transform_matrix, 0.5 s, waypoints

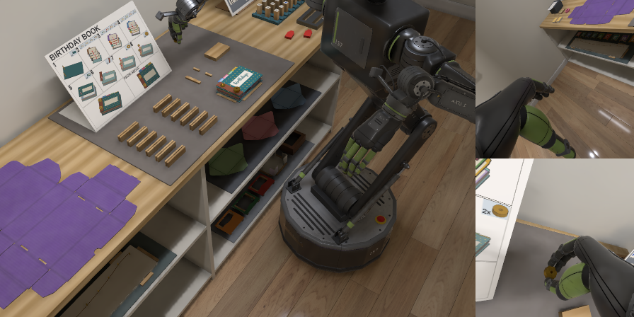R 418 -612 904, 1 -1 -100, -10 -99 1, 17, tips 16 32 124, 23 65 125, 6 63 125, -10 43 56, -22 42 51. L 401 389 1099, 0 0 -100, -100 0 0, 96, tips 15 12 123, 21 -106 124, 4 -106 125, -13 -107 122, -28 -104 102. Base. Camera 1096 944 1990, -36 -59 -73, -85 53 -2
right matrix: 0.995 -0.100 0.013 0.418 -0.100 -0.995 -0.013 -0.612 0.014 0.012 -1.000 0.904; gripper: 0.017; thumb: 0.016 0.032 0.124; index: 0.023 0.065 0.125; middle: 0.006 0.063 0.125; ring: -0.010 0.043 0.056; little: -0.022 0.042 0.051
left matrix: 0.004 -1.000 0.000 0.401 -1.000 -0.004 -0.004 0.389 0.004 0.000 -1.000 1.099; gripper: 0.096; thumb: 0.015 0.012 0.123; index: 0.021 -0.106 0.124; middle: 0.004 -0.106 0.125; ring: -0.013 -0.107 0.122; little: -0.028 -0.104 0.102
base: 0.000 0.000 0.000

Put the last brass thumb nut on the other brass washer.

right matrix: 0.774 -0.634 0.003 0.403 -0.634 -0.774 -0.002 -0.486 0.004 -0.001 -1.000 0.903; gripper: 0.002; thumb: 0.016 0.044 0.121; index: 0.023 0.060 0.124; middle: 0.006 0.058 0.124; little: -0.021 0.041 0.052
left matrix: 0.004 -1.000 0.001 0.401 -1.000 -0.004 -0.004 0.389 0.004 -0.001 -1.000 1.099
